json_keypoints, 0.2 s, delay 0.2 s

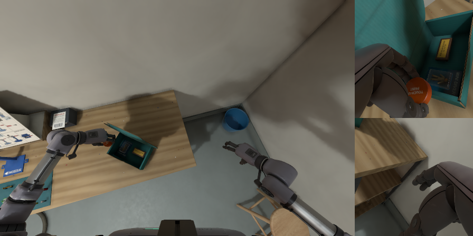R 278 -300 153, 8 8 -99, 76 64 11, 96, tips 15 -13 123, 26 105 124, 5 106 125, -11 40 67, -27 38 59. L 346 405 120, -3 2 -100, -36 93 4, 43, tips 15 -16 124, 23 -74 126, 5 -74 125, -12 -42 56, -28 -40 51. Base. Head 0 69. Camera 216 0 851, 36 0 -93, 0 -100 0
{"right": {"points": [268.3, -308.8, 272.7, 234.1, -337.1, 147.0, 321.9, -262.4, 159.8], "thumb": [14.8, -12.6, 122.9], "index": [25.9, 105.2, 124.3], "middle": [5.0, 106.1, 125.5], "ring": [-11.2, 39.6, 66.5], "little": [-27.1, 37.8, 59.4]}, "left": {"points": [350.0, 401.8, 240.0, 334.5, 434.0, 121.2, 357.2, 375.4, 119.0], "thumb": [15.4, -16.0, 124.2], "index": [22.9, -73.7, 125.6], "middle": [5.0, -74.0, 125.2], "ring": [-11.7, -42.5, 55.9], "little": [-27.7, -40.2, 50.6]}, "base": [0.0, 0.0, 0.000], "head": [0.001, 1.202]}

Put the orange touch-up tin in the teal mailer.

{"right": {"points": [268.1, -308.9, 272.6, 234.0, -337.2, 147.0, 321.8, -262.5, 159.8], "thumb": [14.8, -12.6, 123.0], "index": [25.8, 105.4, 124.2], "middle": [5.0, 106.3, 125.5], "ring": [-11.1, 39.6, 66.4], "little": [-27.1, 37.7, 59.4]}, "left": {"points": [311.5, 354.7, 239.8, 307.0, 381.0, 120.3, 310.2, 333.0, 119.3], "thumb": [16.3, -31.4, 122.0], "index": [22.4, -66.7, 124.4], "middle": [5.0, -67.2, 123.4], "ring": [-11.6, -42.5, 55.9], "little": [-27.4, -39.8, 50.9]}, "head": [0.000, 1.201]}
